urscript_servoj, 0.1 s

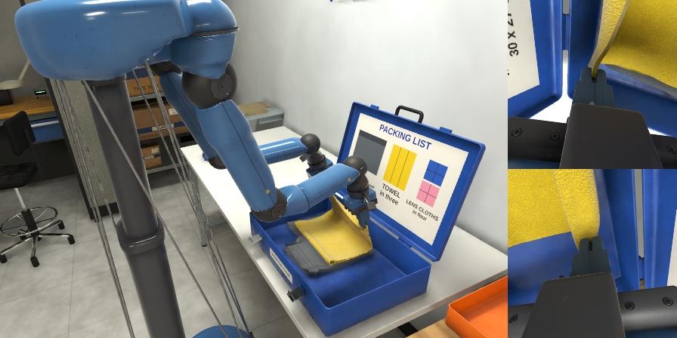R joints -7 14 84 -3 -85 -78, 570 -163 152, 23 -2 -97, 97 -8 23, 3. L joints -19 15 83 -5 -78 -76, 587 63 168, 36 -3 -93, -93 8 -36, 4. Torso joints 842. Base. Camera -133 -923 850, 35 83 -43, 91 -42 -7
servoj([-0.1296, 0.2449, 1.4628, -0.0500, -1.4834, -1.3576]) # right
rq_move(247) # right
servoj([-0.3304, 0.2672, 1.4505, -0.0931, -1.3567, -1.3215]) # left
rq_move(244) # left
set_torso([0.842])
set_base([0.000, 0.000, 0.0000])

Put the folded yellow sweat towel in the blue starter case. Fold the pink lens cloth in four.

servoj([-0.1343, 0.2198, 1.4664, -0.0498, -1.4710, -1.3521]) # right
rq_move(255) # right
servoj([-0.3385, 0.2284, 1.4674, -0.1024, -1.3195, -1.3103]) # left
rq_move(243) # left
set_base([0.000, 0.000, -0.0003])
